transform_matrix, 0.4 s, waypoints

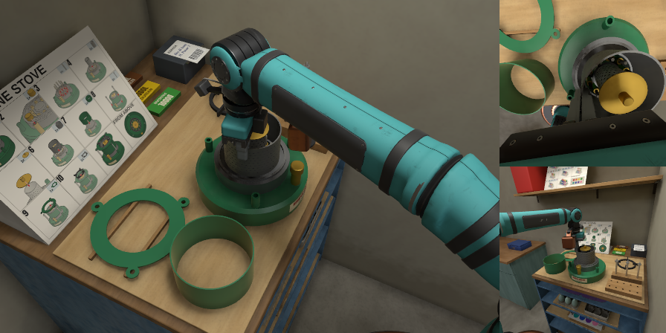R 499 -339 179, 0 0 -100, -8 -100 0, 1. Camera 366 248 827, 13 -64 -75, -98 -20 0
matrix: 0.997 -0.081 -0.003 0.499 -0.081 -0.997 0.000 -0.339 -0.003 0.000 -1.000 0.179; gripper: 0.001

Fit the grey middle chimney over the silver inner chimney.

matrix: 0.997 -0.081 -0.004 0.499 -0.081 -0.997 0.000 -0.339 -0.004 0.001 -1.000 0.178; gripper: 0.018
